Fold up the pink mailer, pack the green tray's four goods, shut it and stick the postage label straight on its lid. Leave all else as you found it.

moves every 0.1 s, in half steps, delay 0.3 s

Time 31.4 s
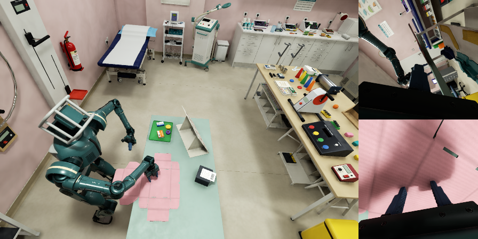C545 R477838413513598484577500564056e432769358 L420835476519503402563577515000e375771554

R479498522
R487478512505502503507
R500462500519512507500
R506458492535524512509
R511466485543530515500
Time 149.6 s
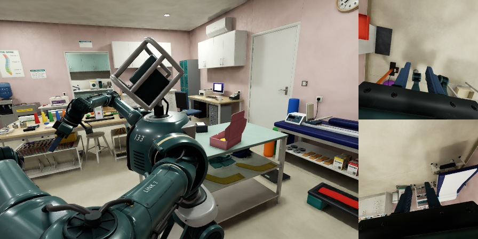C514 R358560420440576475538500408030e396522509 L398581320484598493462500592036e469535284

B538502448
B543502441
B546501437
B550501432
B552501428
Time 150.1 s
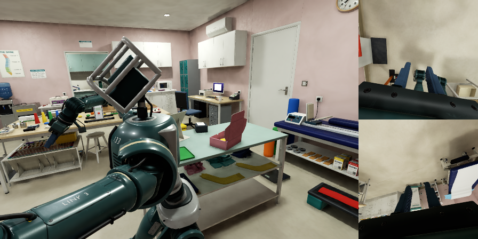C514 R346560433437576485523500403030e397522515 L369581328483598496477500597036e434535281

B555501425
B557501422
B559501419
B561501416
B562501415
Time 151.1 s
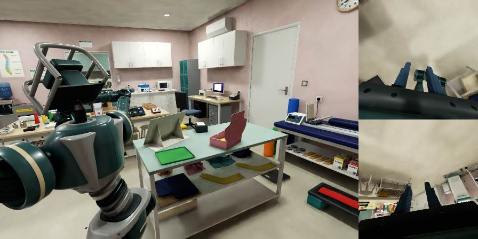C514 R320560492439576521467500405030e407522533 L283581391484598506533500594036e313535316

B560500417
B559501420
B556502424
B553502427
B550501431
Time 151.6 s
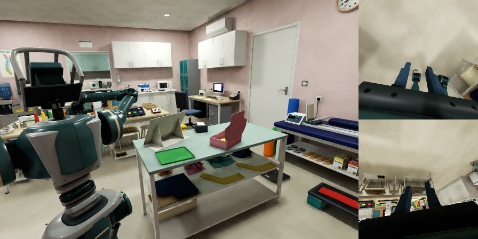C514 R322560528449576539439500420030e417522540 L255581444486598511561500579036e260535363

B547501435
B543501441
B539502446
B536502451
B531502457
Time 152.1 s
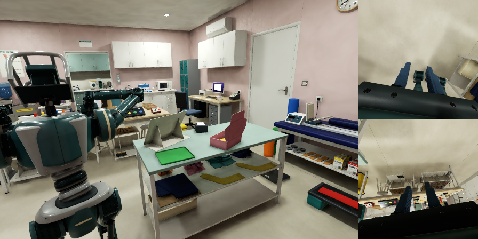C514 R331560557461577551421500439030e427522544 L245581493490599514580500561036e228535415

B526501464
B521501470
B517501477
B512501484
B507501491
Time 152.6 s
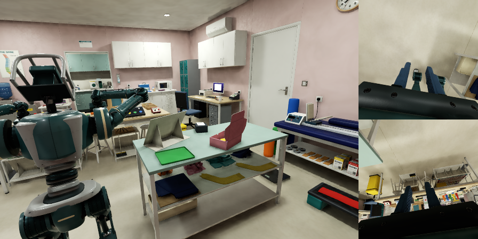C514 R342560574470577557411500454030e433522544 L246581526492599515589500546036e216535451

B503501496
B505500500
B512500501
B520500500
B527500499
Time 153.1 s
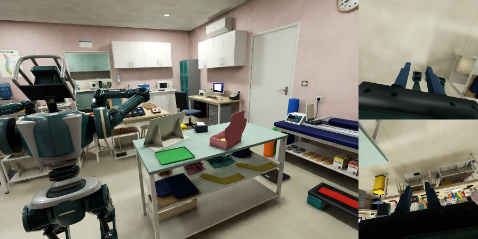C514 R346560579473577559409500459030e435522544 L247581536493598516591500541036e213535463

B534500500
B541500500
B546500500
B552500500
B556500501
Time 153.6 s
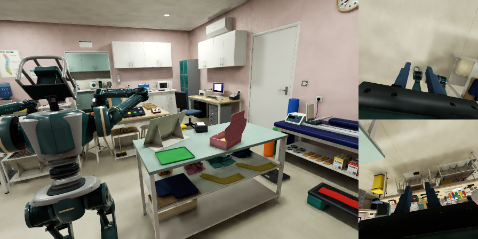C514 R341560589473576559409500459030e431522555 L242581546493598516591500541036e208535473

B560500501
B564500500
B568500500
B570500500
B571500500
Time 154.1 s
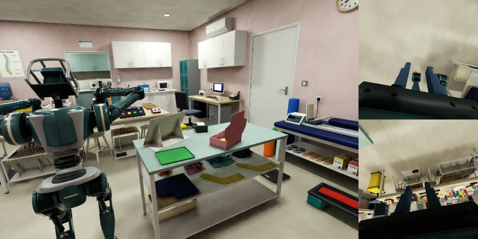C514 R329560615473576559409500459030e419522580 L231581572493598516591500541036e197535499

B572500500
B573500501
B574500501
B572500500
B571500500
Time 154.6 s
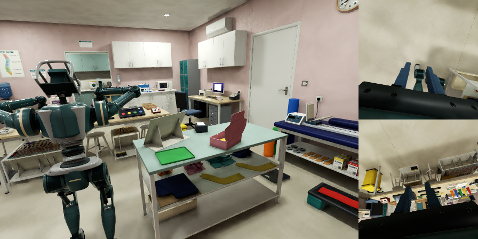C514 R314560649473576559409500459030e403522615 L215581606493598516591500541036e181535533

B567500500
B564500501
B560500500
B555500500
B552500500
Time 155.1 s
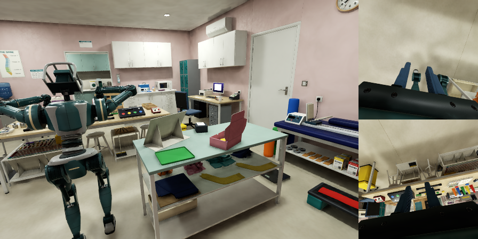C514 R297560684473577559409500458030e387522650 L199581641493598516591500541036e165535568

B546500501
B539500500
B533500500
B526500500
B519500500
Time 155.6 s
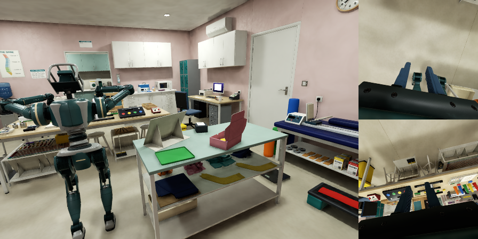C514 R285560711473577558409500458030e375522676 L187581667493599516591500542036e153535594

B512500500
B506500500
B504500497
B507500491
B513500483
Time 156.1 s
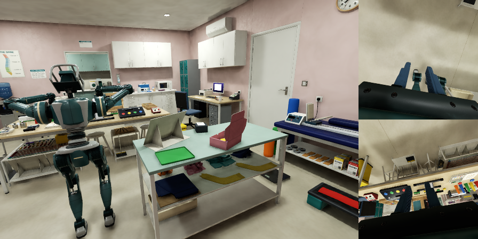C514 R280560722473577558409500458030e370522688 L181581679493598516591500542036e148535606

B520500476
B525500470
B530499463
B535499457
B540498451
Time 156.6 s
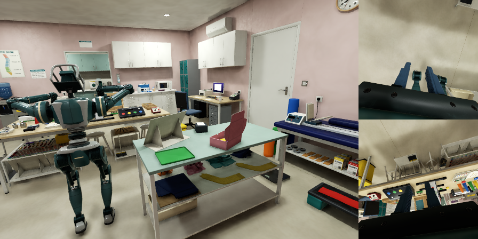C514 R283560727476576560407500462030e372522688 L183581688494598516593500537036e146535616

B545498445
B548498440
B553497435
B556497431
B560496426
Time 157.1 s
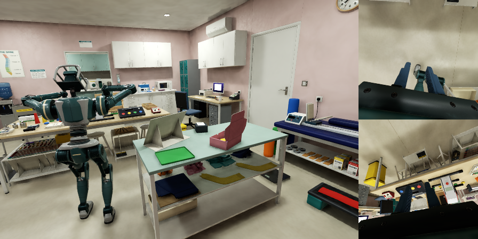C514 R298560742486576563402500478030e379522690 L192581720496598517598500522036e144535656

B562496423
B564496421
B565495419
B567495416
B569495414
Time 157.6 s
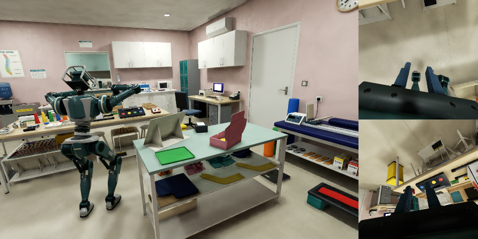C514 R326560761503576564400500505030e390522689 L218581768501598517600500495036e155535718

B569495414
B569495414
B568495415
B568495416
B567495417
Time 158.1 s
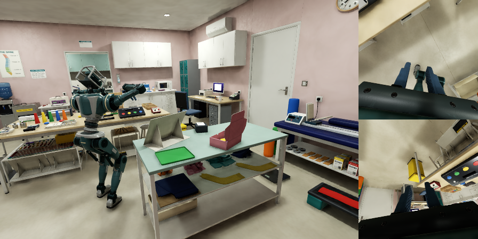C514 R364560773523576560406500535030e403522685 L264581813506598516594500465036e188535785

B565495420
B563496422
B560496425
B557497428
B554497433
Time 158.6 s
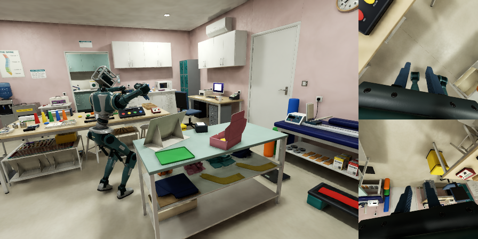C514 R404560773540577550422500562030e414522677 L320581841511599513578500438036e240535838

B550497438
B546498444
B541499448
B537499454
B532499460
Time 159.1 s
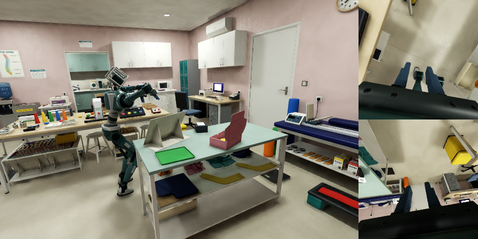C514 R436560763552577538440500580030e421522668 L373581850514599510559500420036e294535868

B527499467
B521499474
B516500480
B510500487
B505500494
